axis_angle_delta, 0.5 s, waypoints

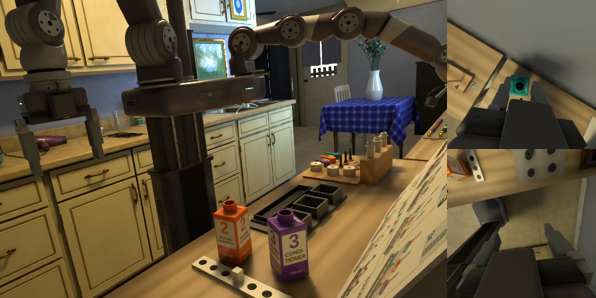R 161 -471 240, 0 1 -100, 0 -100 -1, 94. L 688 431 147, 45 17 -88, 37 -93 1, 43. Base. Camera 715 -634 347, -69 69 -23, 72 68 -11

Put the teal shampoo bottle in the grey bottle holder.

right position: 0.0 0.0 0.0
left position: 0.1 0.0 -2.8; rotation: 0.71 -0.06 -0.70 0.7
base: 0.0 0.0 0.0
